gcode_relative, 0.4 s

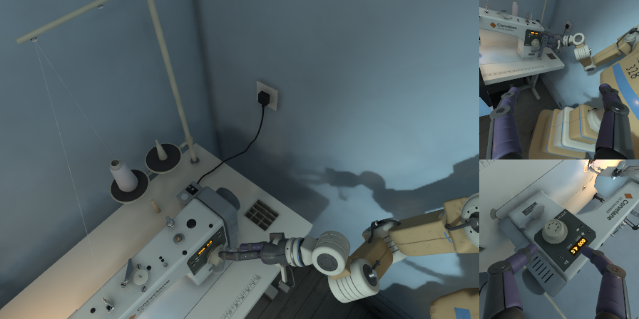R 466 -364 195, 83 -26 -49, 56 41 72, 72, tips 0 -44 146, 0 44 147. L 356 112 344, -6 -91 -41, -89 -14 43, 126, tips 0 75 146, 0 -74 147. Camera 445 -114 920, -1 -58 -81, -100 8 -4

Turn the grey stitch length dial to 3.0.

T1 G91 G1 X-5.6 Y19.0 Z-23.4 A-11.8 B-2.4 C-2.3 S72.3
T2 G91 G1 X-0.4 Y1.3 Z0.0
